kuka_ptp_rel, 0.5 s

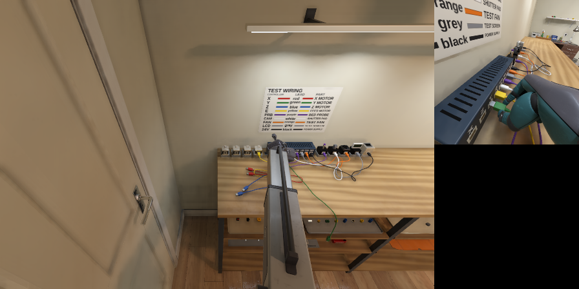R joints 31 78 255 -40 -48 106, 745 -507 896, 49 -14 -86, -29 -96 -1, 0, tips 15 35 122, 16 62 122, 7 32 71, -8 29 64, -17 31 57. Torso joints 714. Base. Camera 35 144 1704, 74 -23 -64, -30 -95 0

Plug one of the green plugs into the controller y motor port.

PTP_REL {A1 -0.34, A2 0.09, A3 9.1, A4 -0.10, A5 -0.29, A6 0.26}
GRIP(0.5)
SET_thumb({thumb_x 0.8, thumb_y 11.4, thumb_z -4.0})
SET_index({index_x 2.1, index_y -9.6, index_z -3.7})
SET_middle({middle_x 0.0, middle_y 0.0, middle_z -1.2})
